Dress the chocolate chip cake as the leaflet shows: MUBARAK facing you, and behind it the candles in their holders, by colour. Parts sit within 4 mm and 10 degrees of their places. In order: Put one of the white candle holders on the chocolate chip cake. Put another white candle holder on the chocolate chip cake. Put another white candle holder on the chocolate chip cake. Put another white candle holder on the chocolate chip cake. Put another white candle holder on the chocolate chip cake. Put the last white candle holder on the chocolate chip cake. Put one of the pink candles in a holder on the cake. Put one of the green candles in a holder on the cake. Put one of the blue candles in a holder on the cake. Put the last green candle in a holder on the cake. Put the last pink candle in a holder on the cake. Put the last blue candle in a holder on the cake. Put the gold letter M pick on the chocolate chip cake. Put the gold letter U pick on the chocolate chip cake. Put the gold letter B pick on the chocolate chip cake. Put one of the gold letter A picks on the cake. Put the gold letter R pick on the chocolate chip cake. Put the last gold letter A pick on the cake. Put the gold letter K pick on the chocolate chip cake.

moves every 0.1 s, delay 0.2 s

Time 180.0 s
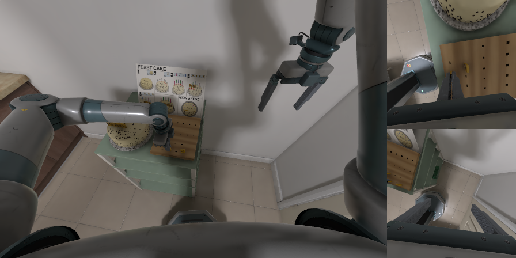C554 R576601348500600499600500506128e526476309 L463668341500600500516500599005e383581322

L468462515
L454466522
L444471525
L441475527e463477475
L439479529e469479477
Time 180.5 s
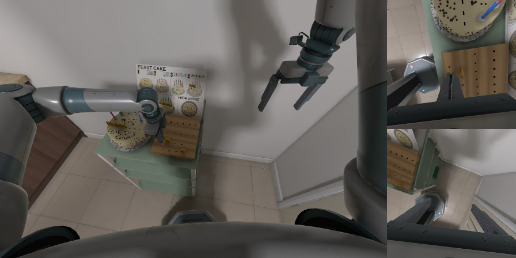C554 R576601348500600499600500506128e526476309 L454654345500600500516500599005e375571319

L439482530
L438486530
L439490529
L440495528
L450501524
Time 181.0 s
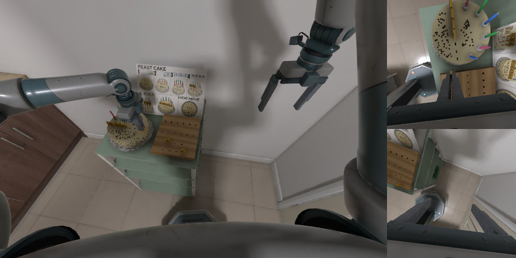C554 R576601348500600499600500506128e526476309 L429645357501600500516500599005e361563309

L463507517
L479510510
hold
hold
hold
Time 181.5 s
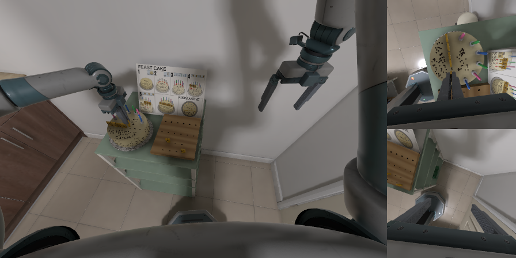C554 R576601348500600500600500506128e527476309 L410646367501600500516500599005e356563303

hold
hold
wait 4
L502500499
L502502499e503497504
L501504499e504499505
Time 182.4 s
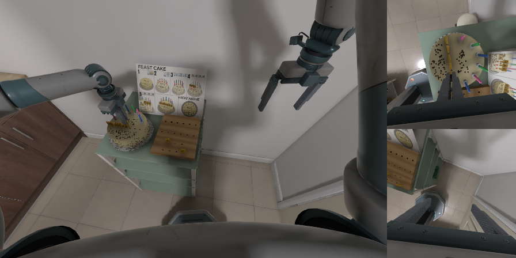C554 R576601348500600499600500506128e527476309 L409647367500600500516500599005e355563303

L501504499e502501502
L501505499
L501505499
L501506499
L501506499
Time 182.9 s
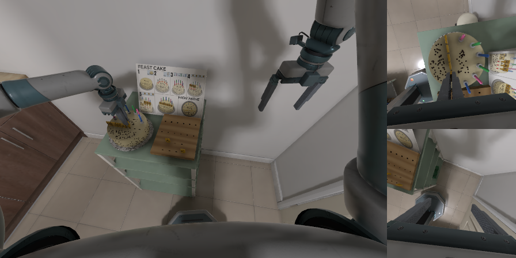C554 R576601348500600500600500506128e527476309 L409649367500600500516500599005e356563303

L501506499
L501506499
L501505499
L501505499
L501505499
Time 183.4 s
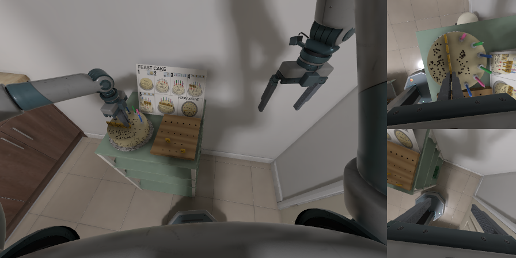C554 R576601348500600499600500506128e527476309 L409653367500600500516500599005e356565303

L501506499
L501506499
L501506499
L501504499
hold
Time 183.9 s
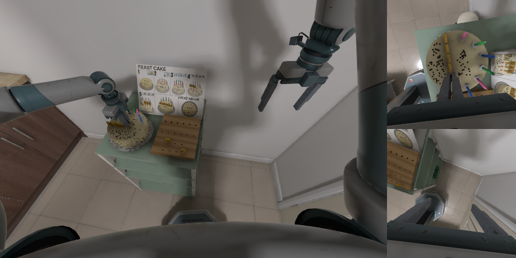C554 R576601348500600499600500506128e527476309 L409655367500600500516500599005e357566303

hold
hold
L501501499500500500521
hold
L501500499
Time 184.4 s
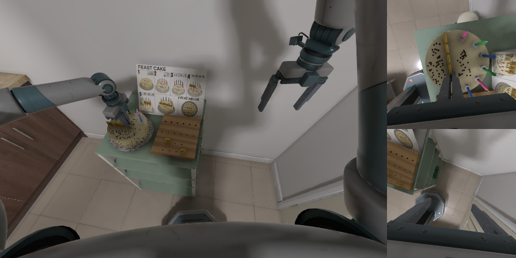C554 R576601348500600500600500506128e527476310 L409656367500600500516500599006e357567303

hold
L501496498
L501489498
L502481499
L507475498
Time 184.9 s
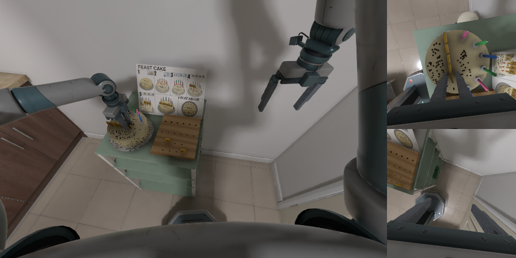C554 R576601347500600499600500506128e527476309 L409657367500600500516500599026e357567303

L515473496
L531478491e510489513
L545485487
L556494484
L560501483
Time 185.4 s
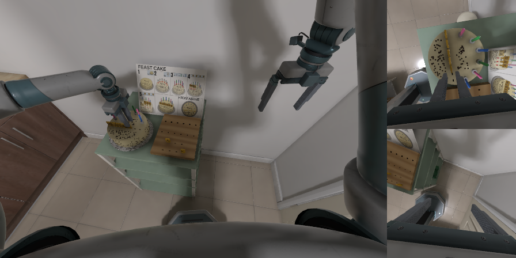C554 R577601348500600499600500506128e527476309 L415647366500600500515500599026e357563304

L562507483
L562511483
L561515483e537513528
L560518483
L555521485
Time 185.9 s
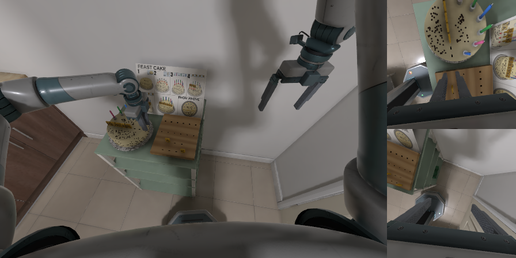C554 R576600348500600499600500506128e526476309 L439649359500600500516500599026e367565314

L548523486
L535523490
L522519493
L511513496
hold
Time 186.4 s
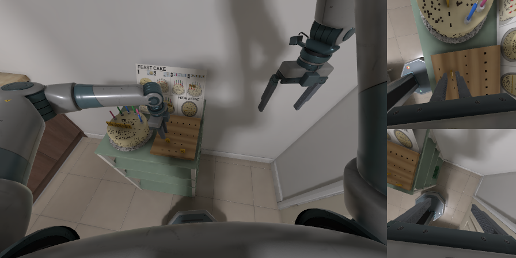C554 R576601347500600499600500506128e526476309 L459659354500600500516500599026e381572323

hold
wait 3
L500499499
L499499499
hold
hold
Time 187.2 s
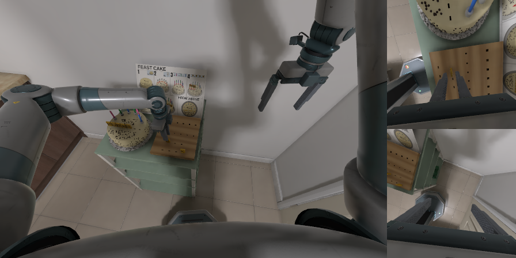C554 R576601347500600499600500506128e526476309 L461661354500600500516500599026e383575324

hold
L501509499
L501518499
L500524498e505512500
L500522499
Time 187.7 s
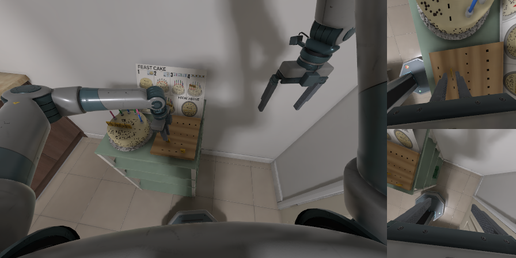C554 R576601347500600499600500506128e526476309 L460663354500600500516500599026e383575324

L500514499
hold
hold
hold
L500499499500500500474
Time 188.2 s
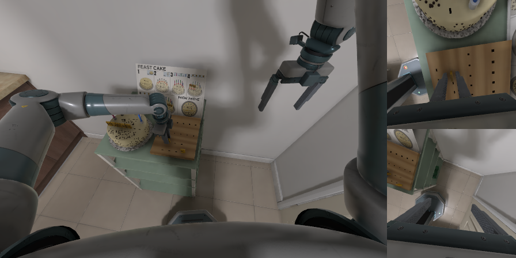C554 R576601347500600499600500506128e526476309 L460669354500600500516500599026e385579323

hold
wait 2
L500498499
L500490499
L500480499
L496469500
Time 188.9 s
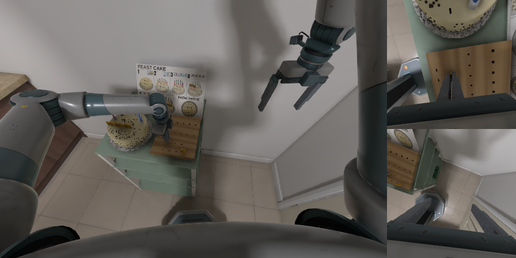C554 R576601347500600499600500506128e526476309 L460669354500600500516500599005e384579323

L490462501
L476459506
L461460510e471471487
L448465514
L441469515
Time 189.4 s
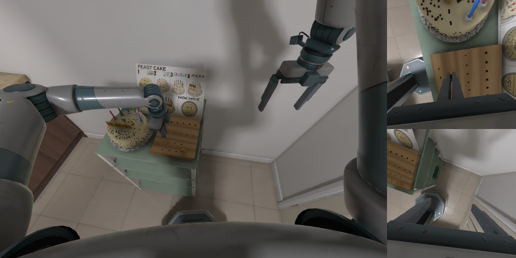C554 R576601347500600499600500506128e526476309 L457658354500600500516500599005e380572323

L438475516
L437480517
L438488516500500501500
L442494515e477492479
L456503511
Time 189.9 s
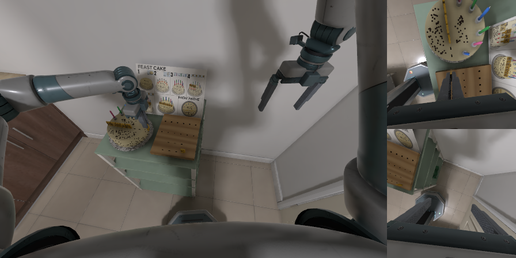C554 R576601347500600499600500506128e527476309 L434646361501600500516500599005e365563313

L471509508
L486509503
hold
hold
hold
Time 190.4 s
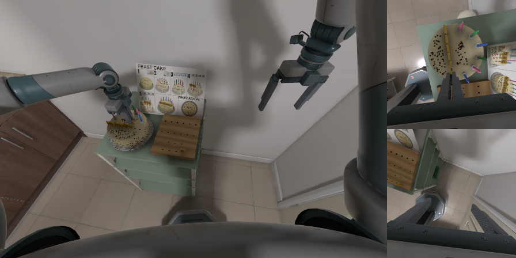C554 R576600348500600499600500506128e527476309 L416646366500600500516500599005e358562306

hold
L501499499
L501501499
L501503499
L501505499
L501505499
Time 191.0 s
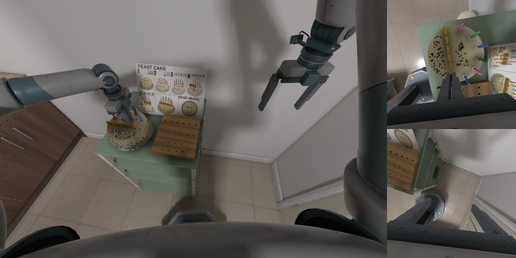C554 R576600348500600499600500506128e526476309 L415647366500600500516500599005e358562306

L501506499
L501506499
L501506499
L501506499
L501505499
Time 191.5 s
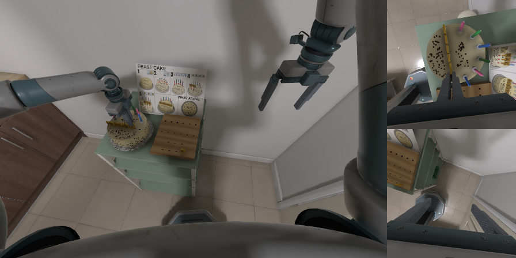C554 R576600348500600499600500506128e526476309 L415650366500600500516500599005e358563306

L501506499
L501505499
L501506499
L501505499
L501506499
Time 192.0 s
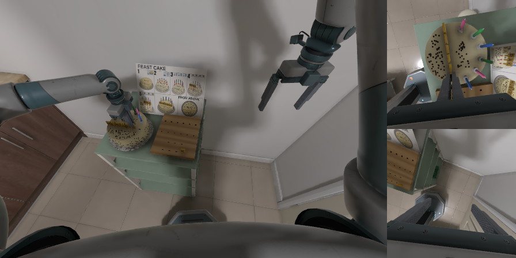C554 R576600348500600499600500506128e526476309 L415653366500600500516500599005e359565306

L501506499
L501506499
hold
hold
L501499499
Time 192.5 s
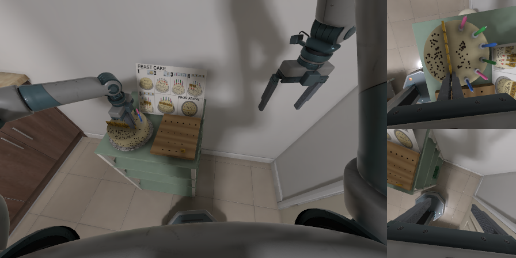C554 R576600348500600499600500506128e526476309 L415656366500600500516500599005e359567306

hold
hold
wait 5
L501499499500500500521
hold
hold
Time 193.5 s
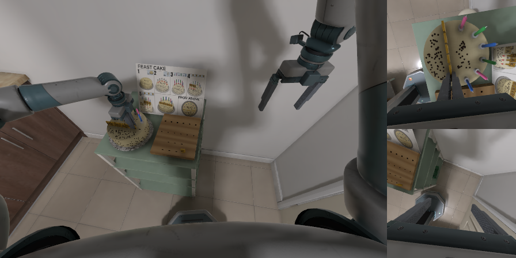C554 R576600348500600499600500506128e526476309 L415655366500600500516500599005e359567306

hold
hold
L501493499
L501485499
L506477497
L514474493
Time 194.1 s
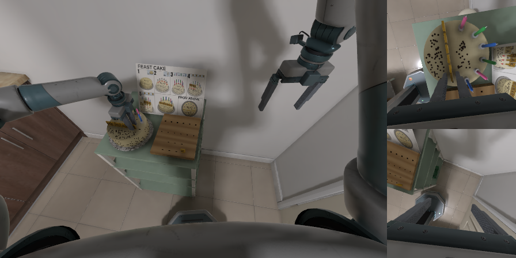C554 R576600347500600499600500506128e526476309 L415655366500600500516500599026e359567306

L528478487
L543483481
L556491476e521498521
L562497473
L563502472
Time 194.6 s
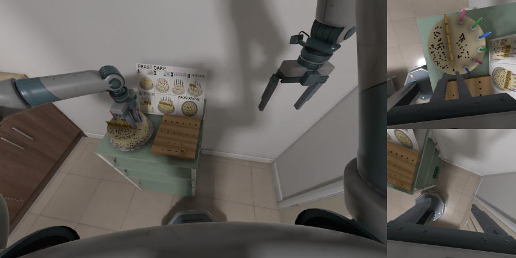C554 R576600348500600499600500506128e526476309 L425646362500600500516500599026e360563308

L563505471
L563508471
L563510472e540514527
L563513472e544515527
L563515472e547516526
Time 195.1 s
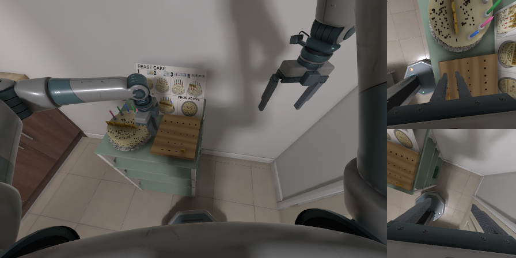C554 R576600348500600499600500506128e526476309 L451648351500600500516500599026e372566318

L560518473
L556520475
L545521480
L531521485
L517516491
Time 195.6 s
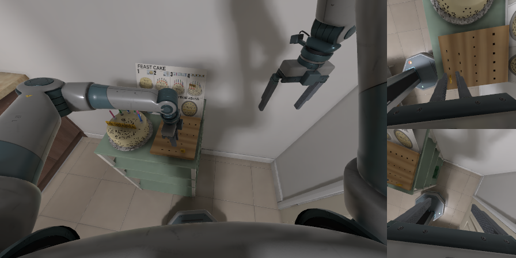C554 R576600347500600499600500506128e526476309 L476655340499600500516500599026e391573329

L507509495
hold
hold
hold
L501508499
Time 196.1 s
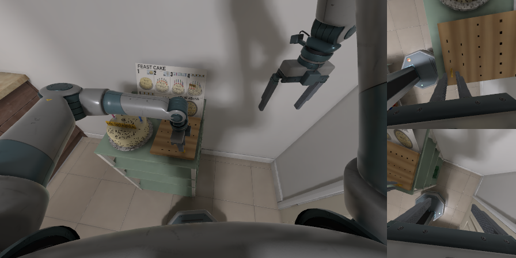C554 R576600347500600499600500506128e526476309 L482660338500600500516500599026e399578331

L501517499
L501524499
L500522500e502512497
L500514499e501507498
L500507499e500502499
hold
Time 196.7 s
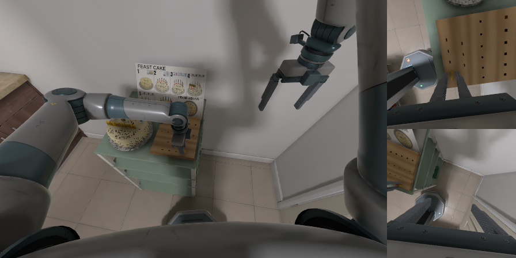C554 R576600348500600499600500506128e526476309 L482667338500600500516500599026e400583330

hold
L500499499
hold
L500499499500500500474
hold
hold
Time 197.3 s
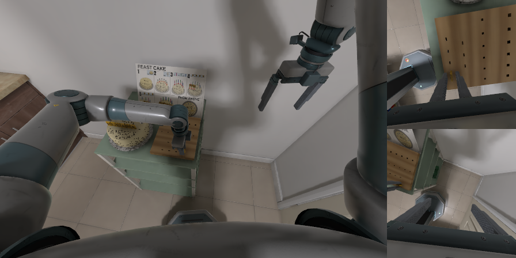C554 R576601348500600499600500506128e526476309 L482669338500600500516500599026e400584329

hold
L500494499
L500486499
L498476500
L496469501
L486465505
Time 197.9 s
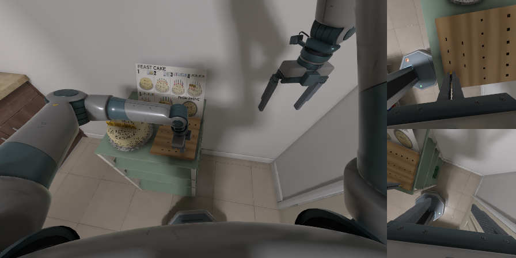C554 R576601347500600499600500506128e526476309 L482668338500600500516500599005e400583330

L473465511
L459468517e463472490
L450472522
L445476524
L443479525
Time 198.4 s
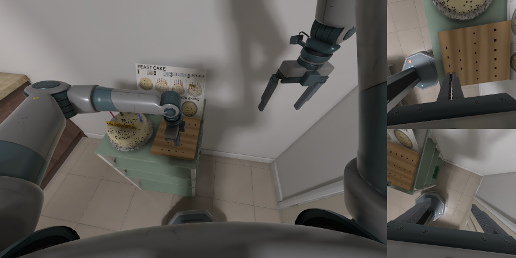C554 R576601347500600499600500506128e526476309 L474655341500600500516500599005e391574329

L442482526
L442484526e463484477
L442487526e466485477
L442489527
L443494525
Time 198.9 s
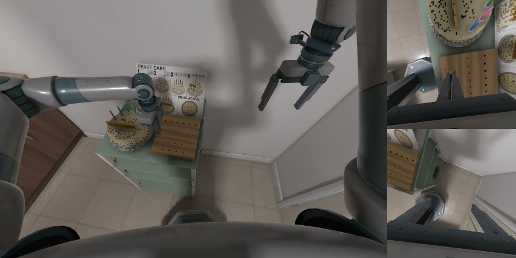C554 R576600348500600499600500506128e526476309 L451646352500600499516501599005e374566319

L445498525
L454503520
L467508514
L481509508
hold
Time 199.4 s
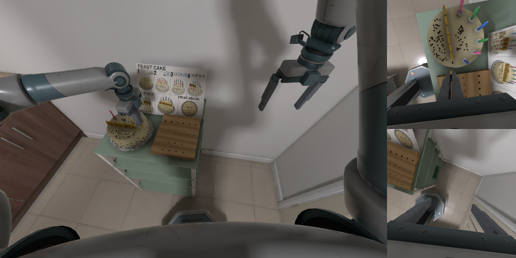C554 R576600348500600499600500506128e526476309 L428644363501600499516501599005e362562310

hold
L501500499
hold
hold
hold
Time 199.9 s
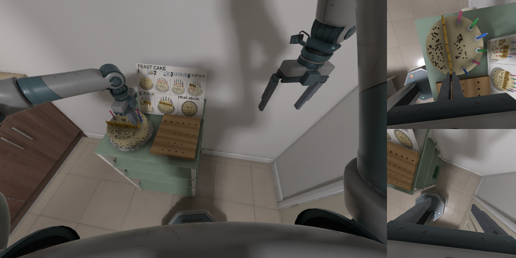C554 R576600348500600499600500506128e526476309 L423647365500600500516500599005e361563309

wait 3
L502500499
L501502499
L501504499
L501505499
L501506499
L501506499
L501506499
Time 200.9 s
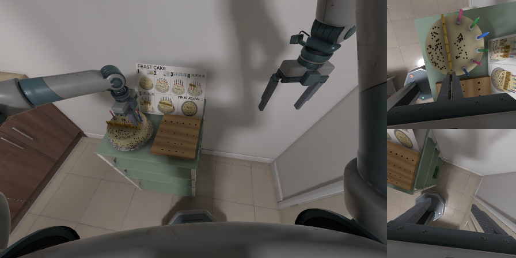C554 R576600348500600499600500506128e526476309 L423648365500600500516500599005e361564309

L501505499
L501505499
L501505499
L501506499e503500503
L501506499e503500503
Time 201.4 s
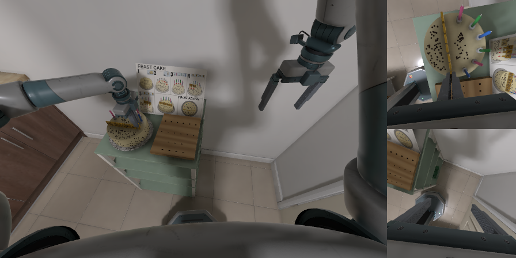C554 R576600348500600499600500506128e526476309 L423651365500600500516500599005e361566309

L501506499e503503502
L501506498e503504502
L502506499
L501506499
L501504499
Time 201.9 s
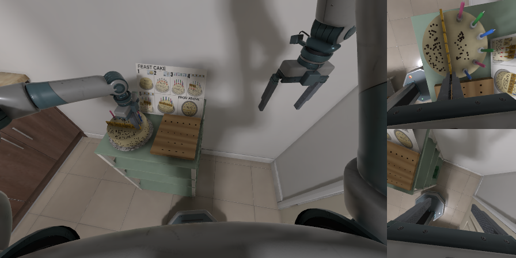C554 R576600348500600500600500506128e526476309 L423654365500600500516500599005e362567309

hold
hold
L501501499500500500525
hold
hold
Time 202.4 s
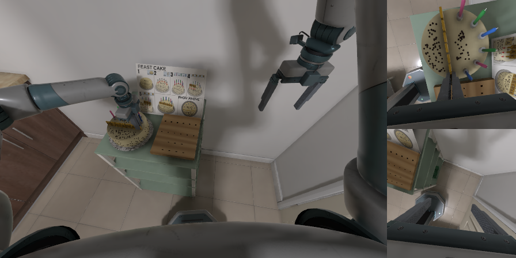C554 R576600348500600500600500506128e526476309 L423656365500600500516500599005e362567309

hold
L501493499
L501483499
L502469499
L505454498
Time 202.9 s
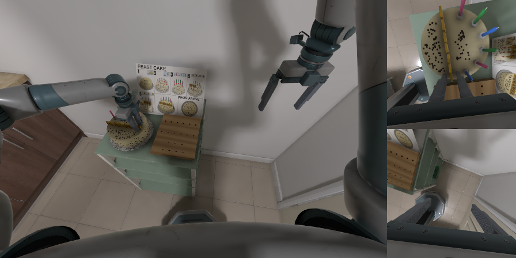C554 R576600347500600499600500506128e526476309 L423656365500600500516500599030e362568309

L514446494
L527444492e510473512
L542451487
L554461485
L560471483
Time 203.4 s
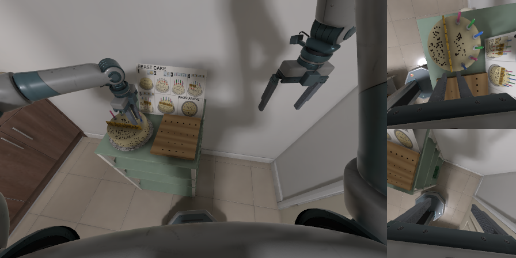C554 R576600348500600499600500506128e527476309 L426639364500600500516500599030e362560310

L561476483
L553481485
L541485488e527492520
L527490491
hold
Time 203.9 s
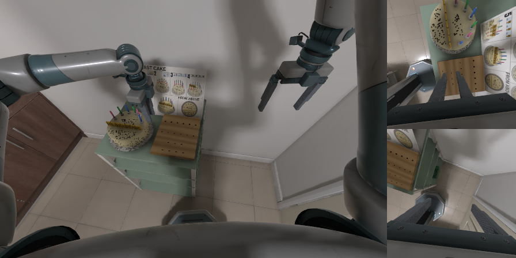C554 R576601347500600499600500506128e526476309 L449627358500600500516500599030e373554320

L506498497
hold
hold
hold
hold
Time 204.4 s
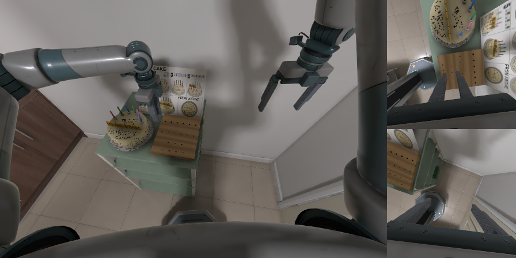C554 R576601347500600499600500506128e526476309 L456624356500600500516500599030e378553323

hold
hold
hold
hold
hold
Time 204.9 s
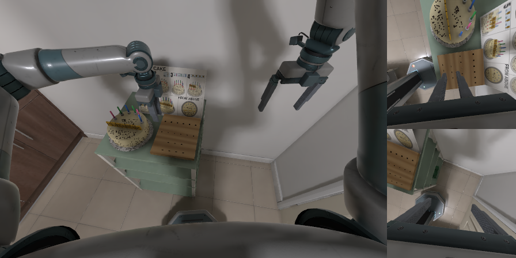C554 R576601347500600499600500506128e526476309 L456624356500600500516500599030e378553323

hold
hold
hold
hold
hold
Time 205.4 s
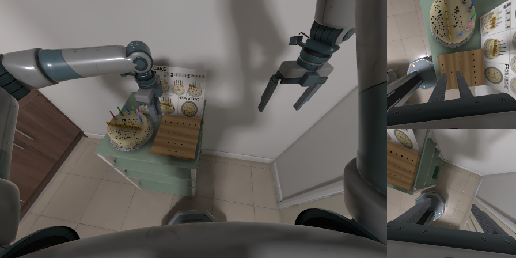C554 R576601347500600499600500506128e526476309 L456624356500600500516500599030e378553323

done
